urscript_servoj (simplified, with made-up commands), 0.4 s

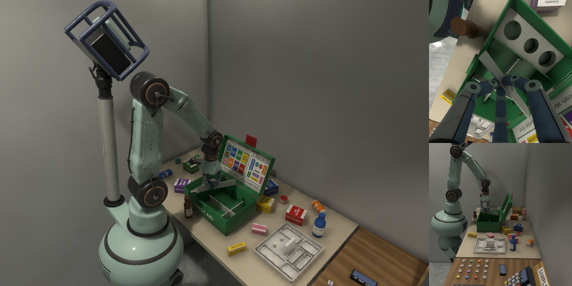R joints 5 -4 140 2 38 -12, 264 -21 145, -3 1 -100, 99 10 -3, 0, tips 0 -6 146, 10 6 145, -5 4 147. Torso joints 277. Base. Camera -363 -782 962, 56 65 -51, 75 -66 -1
servoj([0.0839, -0.0654, 2.4428, 0.0285, 0.6611, -0.2017])
rq_move(255)
set_thumb([0.000, -0.006, 0.146])
set_index([0.010, 0.006, 0.145])
set_middle([-0.005, 0.004, 0.147])
set_torso([0.277])
set_base([0.000, 0.000, 0.0000])

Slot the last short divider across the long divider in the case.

servoj([0.1090, 0.0040, 2.4650, 0.0262, 0.5663, -0.1890])
set_thumb([0.000, 0.005, 0.140])
set_index([-0.001, -0.001, 0.138])
set_middle([0.010, -0.006, 0.136])
